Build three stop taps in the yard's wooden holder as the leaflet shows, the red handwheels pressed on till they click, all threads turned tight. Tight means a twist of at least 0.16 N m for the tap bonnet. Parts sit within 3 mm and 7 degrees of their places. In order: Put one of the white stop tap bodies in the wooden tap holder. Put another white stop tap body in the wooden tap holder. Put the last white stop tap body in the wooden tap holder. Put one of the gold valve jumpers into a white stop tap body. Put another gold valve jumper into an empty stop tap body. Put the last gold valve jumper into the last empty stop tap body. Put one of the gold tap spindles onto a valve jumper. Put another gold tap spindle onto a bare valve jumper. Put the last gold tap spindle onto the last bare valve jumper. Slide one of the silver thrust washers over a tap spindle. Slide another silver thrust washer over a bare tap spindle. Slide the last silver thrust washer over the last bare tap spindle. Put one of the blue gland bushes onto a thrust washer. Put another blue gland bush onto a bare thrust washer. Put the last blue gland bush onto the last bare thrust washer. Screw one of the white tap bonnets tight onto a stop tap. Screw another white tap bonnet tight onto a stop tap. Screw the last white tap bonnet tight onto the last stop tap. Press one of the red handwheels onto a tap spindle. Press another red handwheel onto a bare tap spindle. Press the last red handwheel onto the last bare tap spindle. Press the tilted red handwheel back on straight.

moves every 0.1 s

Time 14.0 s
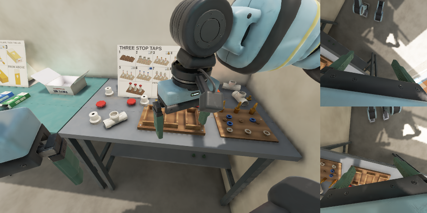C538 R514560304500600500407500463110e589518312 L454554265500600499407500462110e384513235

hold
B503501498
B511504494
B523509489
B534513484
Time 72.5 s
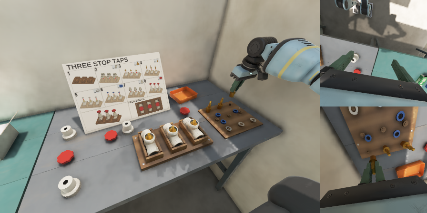C538 R591583387493598517407500464011e613539304 L419566252500600499407500462110e365530200

R456487473e508495494
R453493472e503497496
R451497472
R451498471500499500500
R451497471
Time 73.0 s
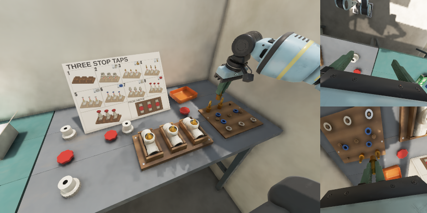C538 R566579372494598517407500464011e615537303 L419566252500600499407500462110e365530200

R452497471
R451497471e487495508
R451497472e484492510
R451496472
R452496472499499501500
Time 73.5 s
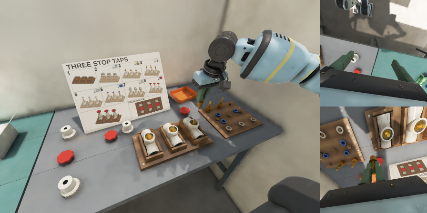C538 R540577357494598517407501464011e607535308 L419566252500600499407500462110e365530200

R452497471
R452497471e473494513
R452497472e469491513
R452496472e464491513
R452496471e462493512
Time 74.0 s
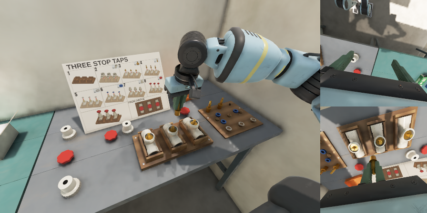C538 R514575342493598516407500463011e591532315 L419566252500600499407500462110e365530200

R453497472500499500500e460492510
R453497472e458492508
R454498473e457493506
R466506480
R480515488
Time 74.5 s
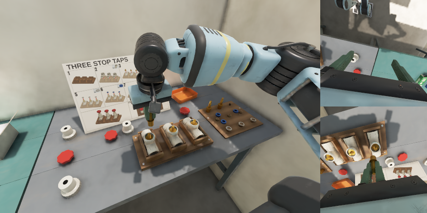C538 R491575328494598516407500462011e570529319 L419566252500600499407500462110e366530200

R493513495
hold
hold
hold
R502500494499500500500
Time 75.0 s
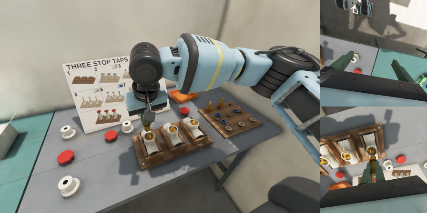C538 R489578327493598516407500462011e568530319 L419566252500600499407500462110e365530200

R505501488
R504503491
R502505497
R500508500
R500510500
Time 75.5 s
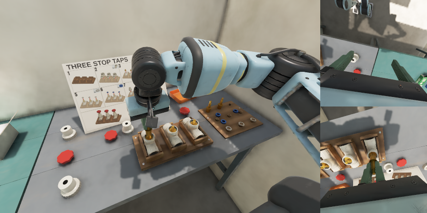C538 R490581324493599515407500462011e570531319 L419566252500600499407500462110e365530200

R500512499
R500512500
R500508500
hold
hold
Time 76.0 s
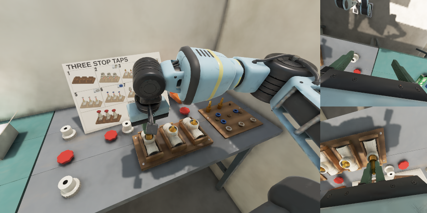C538 R490585324493599515407500462011e570534320 L419566252500600499407500462110e365530200

hold
R500500500500500500513
hold
hold
hold
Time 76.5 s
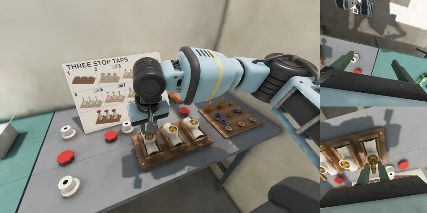C538 R490585324493599515407500462024e570534320 L419566252500600499407500462110e365530200

R500492500
R500478500e500487498
R501466501e500481497
R502459502e500479496
R510461507499500499505e508481495
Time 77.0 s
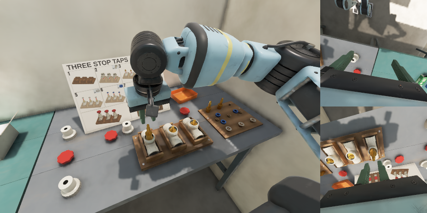C538 R491570324493599515407500462024e570527319 L419566252500600499407500462110e365530200

R522467514
R533481522498500499500
R541497527498500499500
R543509530498500499500
R544513531498501499500e535510493
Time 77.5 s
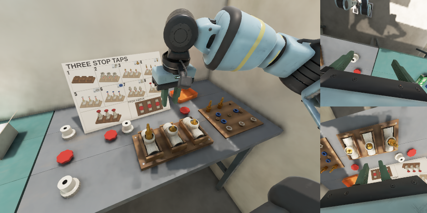C538 R510565337495599512407500462029e584526316 L419565252500600499407500462110e365530200

R545514530498501499500
R545513529498500499500
R545513530498500499500
R544513531498500499500
R544513530498501498500
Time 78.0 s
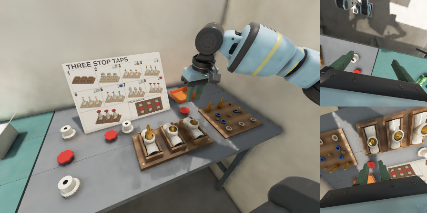C538 R535573353496600507407499463029e600533311 L419566252500600499407500462110e365530200

R545514530498501498500e516505492
R544513530498500499500
R544512530498500499500
R544513530
R544513530498501499500
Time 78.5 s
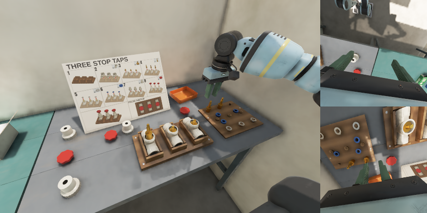C538 R559580369498600503407499463029e606537308 L419565252500600499407500462110e365530200

R545513530498501498500e499502501
R544513529498500498500e494501504
R539511527499500499500e492502505
R530510521499500499500e490502506
R520506514
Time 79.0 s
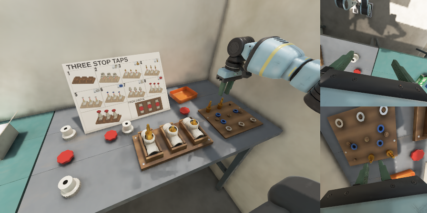C538 R579586383500600499407499464029e603538310 L419566252500600499407500462110e365530200

R508502506
hold
hold
hold
hold
R500509500
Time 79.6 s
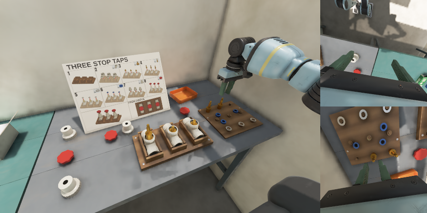C538 R580587384500600500407500464029e602539311 L419566252500600499407500462110e365530200

R500517500500501500500
R500521500
R499520500
R500521500
R500519500
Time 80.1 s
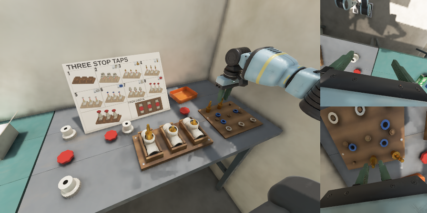C538 R581597384500600500406500465029e603543311 L419566252500600499407500462110e365530200

R500514500
R499509500
hold
hold
R500500500500500500471
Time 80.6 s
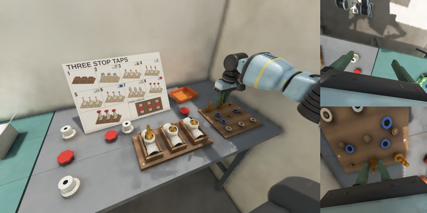C538 R580601384500600500406500465029e603545311 L419566252500600499407500462110e365530200

hold
hold
hold
hold
hold
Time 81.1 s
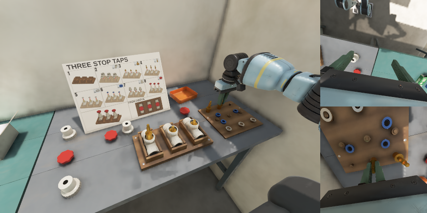C538 R580601384500600500406500465011e603545311 L419566252500600499407500462110e365530200

R500486500
R499471499
R495462496
R489462492e501483499
R478467485e503484498
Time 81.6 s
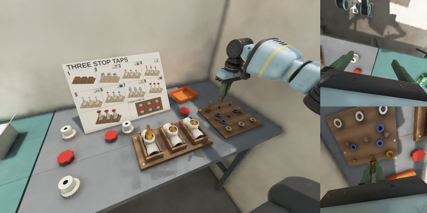C538 R577585381500600500406500465011e604539310 L419566252500600499407500462110e365530200

R468474477e505489496
R461484472500499500500e504495497
R458490471e502497498
R457495469e498498501
R457495469e495498503
